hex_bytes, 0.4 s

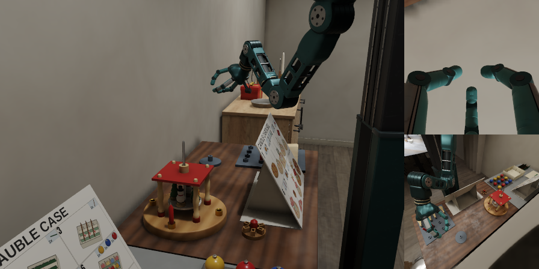R 61 278 1611, -80 56 21, -58 -63 -52, 34, tips 0 -25 152, 21 12 152, -22 13 152. Base. Camera 612, 0 29 96, 100 1 0

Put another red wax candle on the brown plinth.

9643806D3969BB9443C58800800800800800800800800800800800800
